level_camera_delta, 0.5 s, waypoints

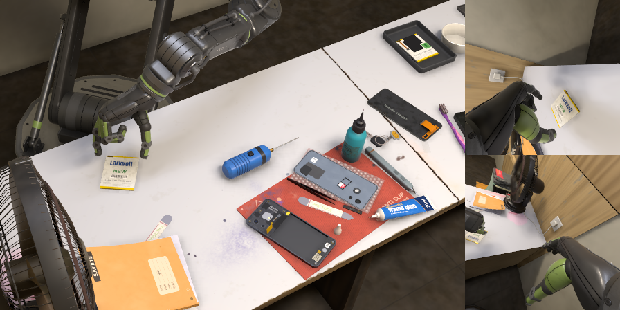R -381 763 1020, 0 100 0, -24 0 -97, 96, tips 15 -12 123, 21 106 124, 4 106 125, -13 107 122, -28 104 102. L -151 999 863, -1 88 -47, 100 -1 -3, 48, tips 15 -4 124, 15 -90 125, 6 -44 74, -10 -40 66, -22 -39 60. Camera 1065, 5 76 65, 100 -6 0

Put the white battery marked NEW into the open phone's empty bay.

R500500500500500500500 L495555508500501500500i500500500m500500500r500500500l500500500
